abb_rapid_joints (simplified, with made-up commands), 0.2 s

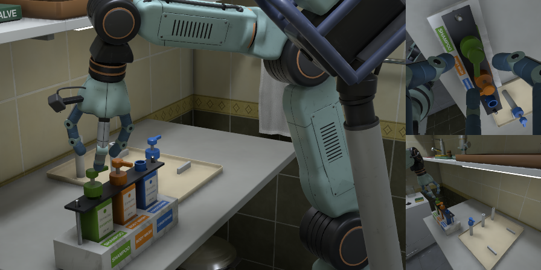R joints -27 -4 73 -18 92 99, 437 108 1070, 18 -14 -97, 25 -95 19, 47, tips 0 -31 146, 27 16 146, -28 16 146. Torso joints 21. Base. Camera 207 1044 1428, 5 -95 -32, -100 -5 0
MoveAbsJ [-26.9,-4.5,73.2,-18.4,92.3,98.9], v10, fine, tool0;
g_MoveTo 47.3;
Set_thumb [0.0,-31.5,146.1];
Set_index [27.2,16.1,146.3];
Set_middle [-27.6,15.6,146.1];
Set_torso [21.5];
Set_base [0.0,0.0,0.0];

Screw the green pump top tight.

MoveAbsJ [-25.9,-3.0,70.1,-16.5,95.2,72.8], v80, fine, tool0;
g_MoveTo 47.8;
Set_thumb [0.0,-32.0,146.1];
Set_index [27.4,16.1,146.3];
Set_middle [-28.6,16.3,146.2];
Set_base [0.0,-0.1,0.0];
